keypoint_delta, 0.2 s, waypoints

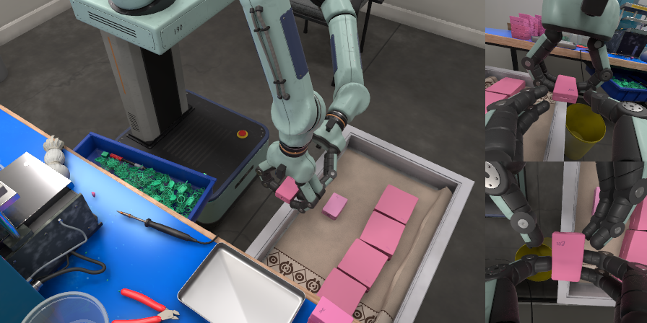R 102 795 556, 0 100 0, 81 0 -58, 38, tips 0 -30 158, 15 30 159, -15 30 160. L 131 783 600, -57 25 -78, -82 -24 52, 63, tips 0 44 177, 15 -42 178, -15 -42 178. Camera 1495, 0 77 64, 100 0 0

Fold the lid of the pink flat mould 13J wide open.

R500500500512500491488500508t500513495i500489496m500489496 L499500498497499502504502498t500500500i500500500m500500500
